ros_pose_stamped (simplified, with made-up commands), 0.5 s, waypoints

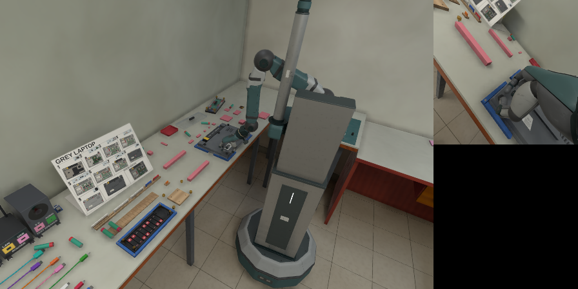R -35 426 846, -3 2 -100, -14 99 2, 5, tips 17 33 107, 18 61 108, 6 44 74. Base. Camera -1148 66 1737, 76 29 -58, 40 -92 5
pose: {position: {x: -0.0349, y: 0.4263, z: 0.8459}, orientation: {x: 0.071, y: -0.997, z: -0.011, w: 0.016}}
gripper: {position: 0.0045}
thumb: {thumb_x: 0.0175, thumb_y: 0.0327, thumb_z: 0.1068}
index: {index_x: 0.0182, index_y: 0.0607, index_z: 0.1083}
middle: {middle_x: 0.0064, middle_y: 0.0437, middle_z: 0.0743}
base: {forward: 0.0000, left: 0.0000, turn_left: 0.000}

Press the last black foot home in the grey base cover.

pose: {position: {x: -0.0337, y: 0.4258, z: 0.8458}, orientation: {x: 0.071, y: -0.997, z: -0.011, w: 0.016}}
gripper: {position: 0.0000}
thumb: {thumb_x: 0.0174, thumb_y: 0.0377, thumb_z: 0.1058}
index: {index_x: 0.0193, index_y: 0.0512, index_z: 0.1076}
middle: {middle_x: 0.0064, middle_y: 0.0438, middle_z: 0.0746}
base: {forward: 0.0001, left: 0.0000, turn_left: 0.000}
